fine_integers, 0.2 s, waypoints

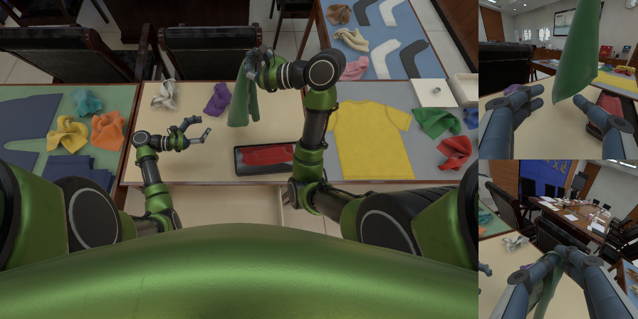R 570 -34 1216, 83 45 -33, 56 -72 41, 0, tips 0 -5 146, 12 3 148, -12 3 147. L 507 150 950, 64 -76 -9, -76 -65 0, 44, tips 0 31 145, 12 -30 147, -12 -30 146. Base. Head 0 69. Camera 89 1 1638, 36 0 -93, 0 -100 0
56965,-3407,121573,-22583,-11626,-18032,0,0,-547,14624,1151,312,14792,-1151,294,14710,50651,15003,94990,17910,-8338,16402,4370,0,3119,14524,1152,-2962,14656,-1151,-2960,14641,0,0,0,2,11983

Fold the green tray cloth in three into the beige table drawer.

56909,-3312,121581,-21232,-15812,-20085,0,0,1029,13818,1152,-1043,14139,-1152,-783,14197,50662,14988,94987,17911,-8338,16401,4364,0,3065,14519,1152,-2910,14649,-1151,-2908,14634,16,-18,0,5,11983
